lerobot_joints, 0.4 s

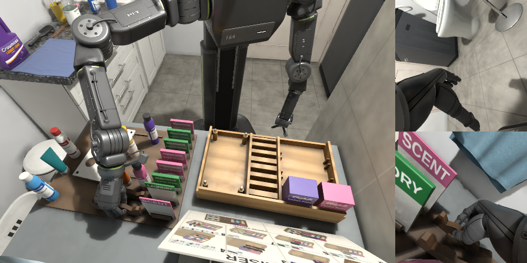R joints 95 70 -122 80 64 -35 54, 557 -516 831, 0 0 -100, 92 -40 1, 9, tips 13 27 105, 20 48 105, 6 49 105, -8 34 56, -17 33 50. L joints 14 14 -109 22 67 -54 137, 83 318 392, -47 -15 -87, 25 -97 3, 81, tips 13 10 103, 18 -89 104, 3 -90 105, -11 -90 102, -24 -88 86. Torso joints 682. Base. Camera 822 -338 1428, -62 12 -78, 24 97 -4
{"right_j1.pos": 94.8, "right_j2.pos": 70.1, "right_j3.pos": -122.4, "right_j4.pos": 79.5, "right_j5.pos": 63.6, "right_j6.pos": -34.5, "right_j7.pos": 54.2, "right_grip.pos": 11, "right_thumb_x.pos": 12.8, "right_thumb_y.pos": 26.5, "right_thumb_z.pos": 104.7, "right_index_x.pos": 20.4, "right_index_y.pos": 48.0, "right_index_z.pos": 105.5, "right_middle_x.pos": 5.6, "right_middle_y.pos": 48.5, "right_middle_z.pos": 105.4, "right_ring_x.pos": -8.4, "right_ring_y.pos": 33.6, "right_ring_z.pos": 55.9, "right_little_x.pos": -17.5, "right_little_y.pos": 33.1, "right_little_z.pos": 50.2, "left_j1.pos": 14.0, "left_j2.pos": 13.9, "left_j3.pos": -109.2, "left_j4.pos": 22.2, "left_j5.pos": 66.8, "left_j6.pos": -54.1, "left_j7.pos": 136.7, "left_grip.pos": 100, "left_thumb_x.pos": 12.6, "left_thumb_y.pos": 10.4, "left_thumb_z.pos": 103.3, "left_index_x.pos": 17.7, "left_index_y.pos": -89.0, "left_index_z.pos": 104.3, "left_middle_x.pos": 3.3, "left_middle_y.pos": -89.5, "left_middle_z.pos": 105.2, "left_ring_x.pos": -10.5, "left_ring_y.pos": -90.1, "left_ring_z.pos": 102.1, "left_little_x.pos": -23.7, "left_little_y.pos": -87.9, "left_little_z.pos": 85.7, "t1.pos": 681.8, "forward.pos": 0.0, "left.pos": 0.0, "turn_left.pos": 0.0}

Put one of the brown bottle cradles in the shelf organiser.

{"right_j1.pos": 95.8, "right_j2.pos": 70.6, "right_j3.pos": -122.1, "right_j4.pos": 80.1, "right_j5.pos": 64.1, "right_j6.pos": -35.5, "right_j7.pos": 53.2, "right_grip.pos": 0, "right_thumb_x.pos": 13.7, "right_thumb_y.pos": 40.1, "right_thumb_z.pos": 100.8, "right_index_x.pos": 19.0, "right_index_y.pos": 42.5, "right_index_z.pos": 103.4, "right_middle_x.pos": 5.0, "right_middle_y.pos": 41.4, "right_middle_z.pos": 102.3, "right_ring_x.pos": -8.4, "right_ring_y.pos": 33.6, "right_ring_z.pos": 52.6, "right_little_x.pos": -17.6, "right_little_y.pos": 33.1, "right_little_z.pos": 47.8, "left_j1.pos": 14.0, "left_j2.pos": 14.0, "left_j3.pos": -109.3, "left_j4.pos": 22.4, "left_j5.pos": 66.7, "left_j6.pos": -54.1, "left_j7.pos": 136.8, "left_grip.pos": 100, "left_thumb_x.pos": 12.6, "left_thumb_y.pos": 10.3, "left_thumb_z.pos": 103.3, "left_index_x.pos": 17.7, "left_index_y.pos": -89.0, "left_index_z.pos": 104.3, "left_middle_x.pos": 3.3, "left_middle_y.pos": -89.5, "left_middle_z.pos": 105.2, "left_ring_x.pos": -10.5, "left_ring_y.pos": -90.1, "left_ring_z.pos": 102.1, "left_little_x.pos": -23.7, "left_little_y.pos": -87.9, "left_little_z.pos": 85.7, "t1.pos": 681.8, "forward.pos": -0.1, "left.pos": 0.0, "turn_left.pos": 0.0}
